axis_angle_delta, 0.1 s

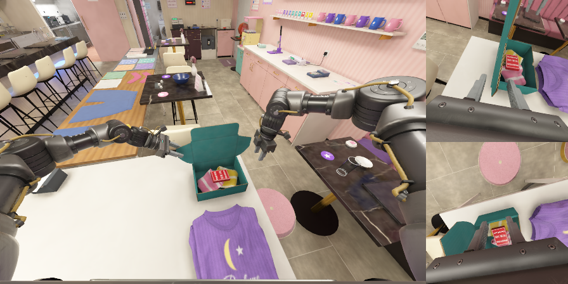R 581 -224 221, -1 5 -100, -98 -18 0, 40. L 608 167 213, 17 -75 -64, -98 -22 0, 46. Base. Head 0 45. Camera 132 1 757, 71 0 -71, 0 -100 0

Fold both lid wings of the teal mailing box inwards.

right position: 0.0 0.0 0.0
left position: 0.0 0.0 0.1; rotation: -0.16 0.74 -0.65 0.1; gripper: 4.3
base: 0.0 0.0 0.0
head: 0.1 0.0
